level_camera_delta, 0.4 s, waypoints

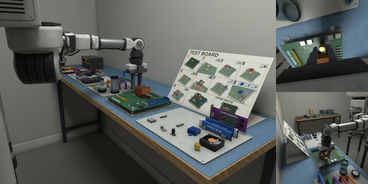R -7 291 1086, 0 100 0, 82 0 58, 30. Base. Camera 353, 0 29 96, 100 -1 0

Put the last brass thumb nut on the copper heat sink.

R500488498500500500500 B500500500
